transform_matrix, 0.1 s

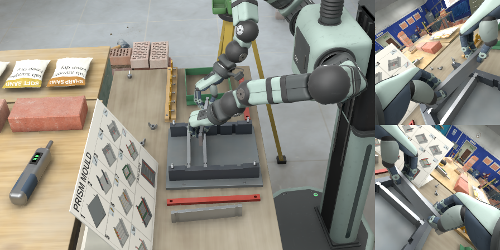R 441 53 127, 5 26 -96, 100 -5 4, 4, tips 15 30 104, 18 47 106, 4 46 105, -11 42 101. L 468 168 130, -6 -29 -96, -93 35 -5, 4, tips 13 -32 104, 19 -49 105, 4 -48 105, -10 -46 102. Base. Camera 580 1302 1065, -5 -78 -63, -99 10 -5
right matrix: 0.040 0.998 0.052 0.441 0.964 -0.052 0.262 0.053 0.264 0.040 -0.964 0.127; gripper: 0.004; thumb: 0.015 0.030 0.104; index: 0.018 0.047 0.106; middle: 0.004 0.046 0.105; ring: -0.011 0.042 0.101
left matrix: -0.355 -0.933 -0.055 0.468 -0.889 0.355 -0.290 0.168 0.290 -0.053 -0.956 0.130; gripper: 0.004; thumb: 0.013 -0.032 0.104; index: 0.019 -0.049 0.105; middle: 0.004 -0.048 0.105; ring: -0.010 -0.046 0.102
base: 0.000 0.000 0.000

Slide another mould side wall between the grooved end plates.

right matrix: 0.045 0.998 0.048 0.441 0.964 -0.056 0.262 0.051 0.264 0.034 -0.964 0.128; gripper: 0.000; thumb: 0.013 0.053 0.094; index: 0.017 0.031 0.098; middle: 0.004 0.040 0.103; ring: -0.010 0.039 0.100
left matrix: -0.348 -0.936 -0.053 0.469 -0.892 0.348 -0.287 0.170 0.287 -0.052 -0.956 0.131; gripper: 0.000; thumb: 0.014 -0.058 0.091; index: 0.017 -0.037 0.099; middle: 0.003 -0.041 0.101; ring: -0.009 -0.039 0.099
base: -0.023 -0.001 0.077
